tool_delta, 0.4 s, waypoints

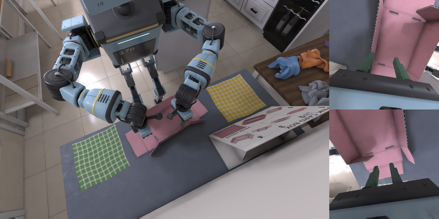R -141 718 243, -1 100 0, 48 1 -88, 30. L 28 723 309, -13 99 -8, -54 0 84, 54. Base. Camera 819, -5 89 45, 100 6 0

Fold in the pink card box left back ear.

R494519499500500502500 L494461513500497500496 B500500500
